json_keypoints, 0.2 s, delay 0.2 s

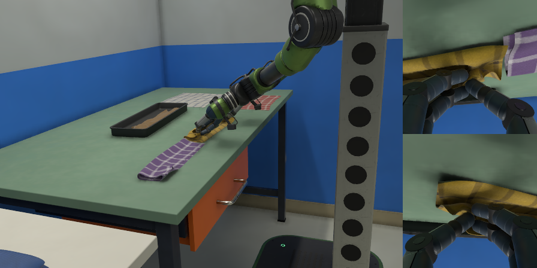R 380 -98 835, 71 16 -69, -31 94 -10, 0, tips 0 -3 143, 12 11 145, -12 9 146. L 390 138 836, 70 -15 -69, 32 94 12, 0, tips 0 3 143, 12 -11 145, -12 -7 146. Base. Camera -120 1336 1204, 37 -88 -28, -93 -37 -5
{"right": {"points": [294.9, -117.2, 917.7, 383.0, -107.7, 836.2, 376.7, -88.8, 834.1], "thumb": [0.0, -3.1, 142.9], "index": [11.5, 10.8, 145.2], "middle": [-11.5, 9.4, 145.6]}, "left": {"points": [305.6, 156.6, 918.9, 393.3, 147.8, 836.9, 386.9, 129.1, 834.4], "thumb": [0.0, 3.2, 143.3], "index": [11.5, -10.7, 145.3], "middle": [-11.5, -7.4, 146.0]}, "base": [0.0, 0.0, 0.000]}

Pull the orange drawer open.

{"right": {"points": [284.2, -122.7, 921.2, 371.0, -124.2, 835.6, 357.0, -83.6, 831.5], "thumb": [0.0, -21.1, 144.9], "index": [11.5, 18.8, 146.5], "middle": [-11.5, 19.4, 146.6]}, "left": {"points": [293.8, 162.9, 921.8, 381.0, 164.5, 836.4, 366.3, 123.7, 831.8], "thumb": [0.0, 21.2, 145.3], "index": [11.5, -19.7, 146.3], "middle": [-11.5, -19.1, 146.6]}, "base": [-0.1, 0.0, 0.000]}
